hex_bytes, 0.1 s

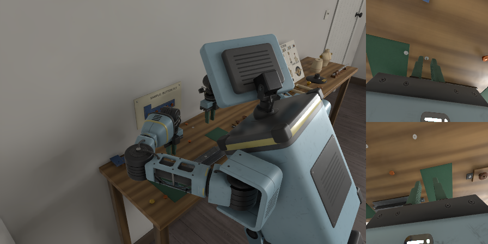R 134 726 1171, 0 100 0, 71 0 71, 30. L -61 786 966, 0 100 -1, 71 1 70, 20. Base. Camera 1623, 0 53 85, 100 1 0

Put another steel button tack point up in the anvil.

800800800800800800B92800801813800800800D12800800800
